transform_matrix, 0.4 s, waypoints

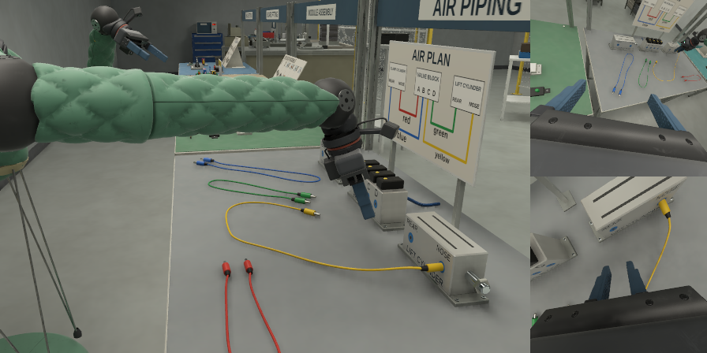R 670 -837 101, 29 -22 -93, -60 -80 1, 28. L 578 61 319, 53 -66 -53, -72 -69 13, 110. Camera 101 -1423 434, 48 81 -32, 86 -51 0
right matrix: 0.748 -0.597 0.291 0.670 -0.553 -0.803 -0.224 -0.837 0.367 0.007 -0.930 0.101; gripper: 0.028
left matrix: 0.453 -0.716 0.532 0.578 -0.311 -0.686 -0.658 0.061 0.835 0.132 -0.533 0.319; gripper: 0.110

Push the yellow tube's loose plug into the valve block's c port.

right matrix: 0.530 -0.823 0.207 0.682 -0.766 -0.569 -0.300 -0.674 0.364 0.000 -0.931 0.098
left matrix: 0.452 -0.716 0.532 0.577 -0.311 -0.685 -0.659 0.061 0.836 0.132 -0.532 0.319
